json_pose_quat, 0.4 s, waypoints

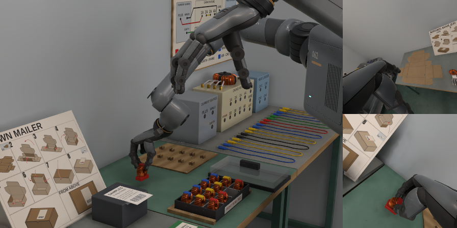R 546 -385 77, 4 -4 -100, 76 -65 6, 15, tips 16 31 123, 25 62 124, 6 62 124, -13 41 59. L 494 351 503, 0 0 -100, -100 0 0, 96, tips 17 13 122, 29 -106 123, 6 -107 125, -18 -107 121. Base. Camera 690 1203 687, -14 -95 -27, -99 14 1
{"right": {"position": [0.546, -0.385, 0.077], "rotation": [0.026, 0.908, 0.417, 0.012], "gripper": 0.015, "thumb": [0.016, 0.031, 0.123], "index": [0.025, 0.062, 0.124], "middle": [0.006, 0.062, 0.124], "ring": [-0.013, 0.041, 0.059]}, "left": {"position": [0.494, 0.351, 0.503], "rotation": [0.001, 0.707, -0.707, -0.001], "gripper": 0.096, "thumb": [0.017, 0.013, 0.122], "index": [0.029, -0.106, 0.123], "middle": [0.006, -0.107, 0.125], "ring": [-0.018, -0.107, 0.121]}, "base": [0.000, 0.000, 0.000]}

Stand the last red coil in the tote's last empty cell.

{"right": {"position": [0.518, -0.368, 0.124], "rotation": [0.025, 0.965, 0.261, 0.007], "gripper": 0.000, "thumb": [0.019, 0.054, 0.114], "index": [0.024, 0.049, 0.120], "middle": [0.006, 0.050, 0.119], "ring": [-0.013, 0.041, 0.058]}, "left": {"position": [0.493, 0.352, 0.503], "rotation": [0.000, 0.707, -0.707, 0.000]}}
